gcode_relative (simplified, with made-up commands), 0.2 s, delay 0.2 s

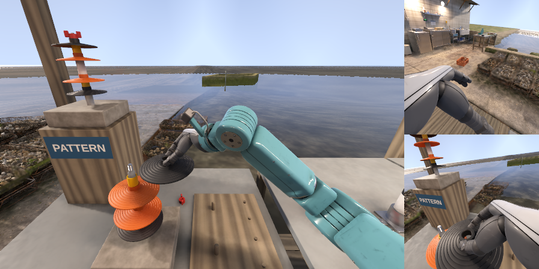R 592 -46 368, 16 72 -68, 98 -22 0, 17, tips 15 23 124, 15 67 126, 7 44 67. L 379 423 417, 59 39 -70, 55 -83 0, 96, tips 15 12 123, 21 -106 124, 4 -106 125. Base. Head -16 23. Camera 183 -26 604, 89 -25 -39, -27 -96 0

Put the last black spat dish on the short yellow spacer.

T1 G91 G1 X17.3 Y37.5 Z-1.5 A-0.2 B0.2 C0.7 S2.2
